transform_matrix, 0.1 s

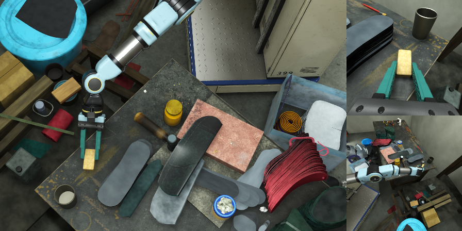R 856 -715 377, 78 -10 -61, -12 -99 1, 34. Camera 1371 -569 1938, -38 8 -92, 6 100 6
matrix: 0.608 -0.122 0.784 0.856 -0.068 -0.993 -0.101 -0.715 0.791 0.008 -0.612 0.377; gripper: 0.034

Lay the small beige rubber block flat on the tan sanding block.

matrix: 0.608 -0.122 0.785 0.854 -0.067 -0.993 -0.102 -0.714 0.791 0.009 -0.611 0.383; gripper: 0.001
